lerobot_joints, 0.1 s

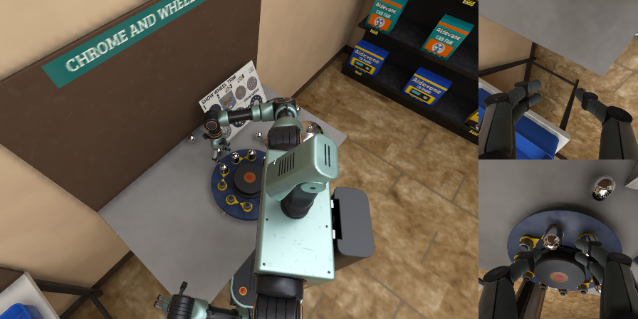R joints -16 59 104 70 -89 121, 323 -426 141, -17 20 -96, -34 -93 -13, 52, tips 0 -35 145, 12 34 147, -12 34 147. L joints -12 5 127 4 -94 -12, 413 250 161, 34 0 -94, -91 25 -33, 52, tips 0 35 146, 12 -34 146, -12 -34 146. Torso joints 847. Base. Camera 161 240 1292, 6 -50 -87, -99 -12 0
{"right_j1.pos": -15.7, "right_j2.pos": 58.8, "right_j3.pos": 104.1, "right_j4.pos": 69.6, "right_j5.pos": -89.5, "right_j6.pos": 120.5, "right_grip.pos": 41, "right_thumb_x.pos": 0.0, "right_thumb_y.pos": -35.1, "right_thumb_z.pos": 145.2, "right_index_x.pos": 11.5, "right_index_y.pos": 34.1, "right_index_z.pos": 146.6, "right_middle_x.pos": -11.5, "right_middle_y.pos": 34.3, "right_middle_z.pos": 146.8, "left_j1.pos": -12.2, "left_j2.pos": 4.6, "left_j3.pos": 126.6, "left_j4.pos": 3.8, "left_j5.pos": -94.1, "left_j6.pos": -11.8, "left_grip.pos": 41, "left_thumb_x.pos": 0.0, "left_thumb_y.pos": 35.0, "left_thumb_z.pos": 145.7, "left_index_x.pos": 11.5, "left_index_y.pos": -34.0, "left_index_z.pos": 146.5, "left_middle_x.pos": -11.5, "left_middle_y.pos": -34.4, "left_middle_z.pos": 146.4, "t1.pos": 847.4, "forward.pos": 0.0, "left.pos": 0.0, "turn_left.pos": 0.0}

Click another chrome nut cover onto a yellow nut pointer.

{"right_j1.pos": -17.1, "right_j2.pos": 63.2, "right_j3.pos": 102.6, "right_j4.pos": 70.5, "right_j5.pos": -84.6, "right_j6.pos": 97.3, "right_grip.pos": 42, "right_thumb_x.pos": 0.0, "right_thumb_y.pos": -35.0, "right_thumb_z.pos": 145.2, "right_index_x.pos": 11.5, "right_index_y.pos": 34.4, "right_index_z.pos": 146.7, "right_middle_x.pos": -11.5, "right_middle_y.pos": 34.7, "right_middle_z.pos": 146.9, "left_j1.pos": -12.2, "left_j2.pos": 4.6, "left_j3.pos": 126.7, "left_j4.pos": 3.8, "left_j5.pos": -94.1, "left_j6.pos": -11.8, "left_grip.pos": 42, "left_thumb_x.pos": 0.0, "left_thumb_y.pos": 34.4, "left_thumb_z.pos": 145.7, "left_index_x.pos": 11.5, "left_index_y.pos": -34.4, "left_index_z.pos": 146.5, "left_middle_x.pos": -11.5, "left_middle_y.pos": -34.3, "left_middle_z.pos": 146.4, "t1.pos": 847.5, "forward.pos": 0.0, "left.pos": 0.0, "turn_left.pos": 0.0}
